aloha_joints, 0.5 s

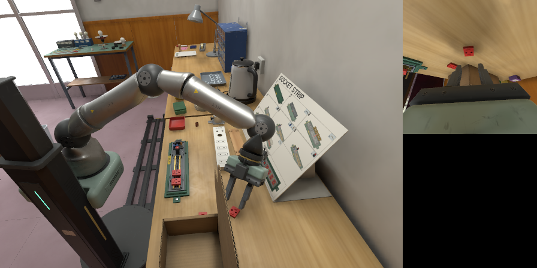R joints 78 56 -35 63 -4 78 -70, -127 -598 61, -49 29 -82, -51 -86 0, 39. Torso joints 367. Base. Camera -508 -584 575, 80 15 -58, 14 -99 -6
[1.360, 0.984, -0.608, 1.099, -0.077, 1.364, -1.224, 0.35, 0.367, 0.000, 0.000, 0.000]

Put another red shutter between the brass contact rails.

[1.364, 1.042, -0.595, 1.108, -0.068, 1.316, -1.189, 0.35, 0.367, 0.000, 0.000, 0.000]
